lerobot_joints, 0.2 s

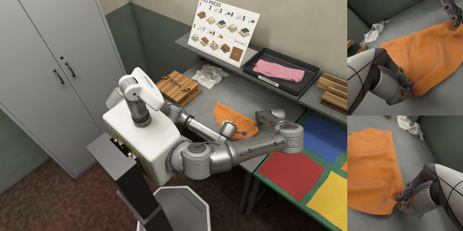R joints 71 43 -100 80 97 -19 -14, 709 -149 815, 0 0 -100, 52 85 0, 0, tips 17 41 135, 27 52 135, 6 51 134, -11 46 60. L joints 42 5 -75 86 9 -110 120, 543 -49 797, 1 2 -100, -75 -66 -2, 0, tips 16 -37 134, 25 -49 134, 8 -52 136, -11 -46 60. Torso joints 793. Base. Camera -182 -551 2050, 37 53 -76, 71 -69 -14
{"right_j1.pos": 71.3, "right_j2.pos": 42.8, "right_j3.pos": -100.2, "right_j4.pos": 79.7, "right_j5.pos": 96.9, "right_j6.pos": -18.7, "right_j7.pos": -13.9, "right_grip.pos": 0, "right_thumb_x.pos": 16.9, "right_thumb_y.pos": 41.0, "right_thumb_z.pos": 134.9, "right_index_x.pos": 26.6, "right_index_y.pos": 52.4, "right_index_z.pos": 135.2, "right_middle_x.pos": 6.0, "right_middle_y.pos": 51.0, "right_middle_z.pos": 134.4, "right_ring_x.pos": -10.7, "right_ring_y.pos": 46.1, "right_ring_z.pos": 60.4, "left_j1.pos": 42.1, "left_j2.pos": 4.9, "left_j3.pos": -75.2, "left_j4.pos": 85.8, "left_j5.pos": 8.5, "left_j6.pos": -110.0, "left_j7.pos": 120.1, "left_grip.pos": 0, "left_thumb_x.pos": 16.4, "left_thumb_y.pos": -37.4, "left_thumb_z.pos": 134.3, "left_index_x.pos": 25.5, "left_index_y.pos": -48.7, "left_index_z.pos": 133.8, "left_middle_x.pos": 8.4, "left_middle_y.pos": -52.3, "left_middle_z.pos": 135.6, "left_ring_x.pos": -11.0, "left_ring_y.pos": -46.3, "left_ring_z.pos": 60.0, "t1.pos": 793.0, "forward.pos": 0.0, "left.pos": 0.0, "turn_left.pos": 0.0}

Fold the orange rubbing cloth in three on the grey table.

{"right_j1.pos": 71.8, "right_j2.pos": 43.2, "right_j3.pos": -100.6, "right_j4.pos": 80.5, "right_j5.pos": 96.4, "right_j6.pos": -18.6, "right_j7.pos": -13.0, "right_grip.pos": 0, "right_thumb_x.pos": 19.4, "right_thumb_y.pos": 63.0, "right_thumb_z.pos": 125.9, "right_index_x.pos": 22.3, "right_index_y.pos": 42.3, "right_index_z.pos": 131.3, "right_middle_x.pos": 5.8, "right_middle_y.pos": 44.3, "right_middle_z.pos": 130.2, "right_ring_x.pos": -10.6, "right_ring_y.pos": 45.4, "right_ring_z.pos": 61.0, "left_j1.pos": 42.1, "left_j2.pos": 5.3, "left_j3.pos": -75.2, "left_j4.pos": 86.5, "left_j5.pos": 8.5, "left_j6.pos": -110.1, "left_j7.pos": 119.7, "left_grip.pos": 0, "left_thumb_x.pos": 18.7, "left_thumb_y.pos": -59.1, "left_thumb_z.pos": 126.6, "left_index_x.pos": 22.4, "left_index_y.pos": -42.1, "left_index_z.pos": 131.2, "left_middle_x.pos": 5.8, "left_middle_y.pos": -42.8, "left_middle_z.pos": 130.5, "left_ring_x.pos": -11.0, "left_ring_y.pos": -46.3, "left_ring_z.pos": 59.9, "t1.pos": 792.8, "forward.pos": -0.1, "left.pos": 0.2, "turn_left.pos": 0.0}
